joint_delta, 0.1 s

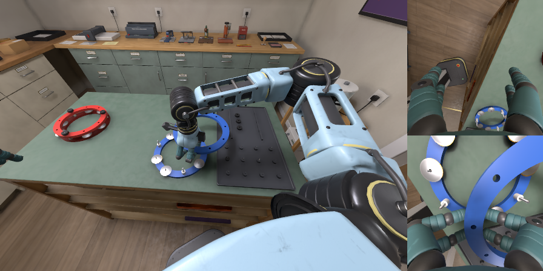R joints 102 42 -102 119 -86 85 -58, 401 -124 71, 3 -5 -100, 69 -72 5, 19, tips 19 -17 107, 19 19 108, -19 18 108, -19 -17 107. L joints 125 70 -107 104 -75 102 22, 437 343 199, 0 0 -100, 98 -21 0, 112, tips 19 66 131, 19 -66 131, -19 -66 131, -19 66 131. Torso joints 680. Base. Head -26 49. Camera 124 -34 497, 59 -29 -76, -44 -90 0

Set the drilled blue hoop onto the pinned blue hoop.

R497382506440514482607485t500512491i500479482m500479482r500520484 L501500501500501501500500
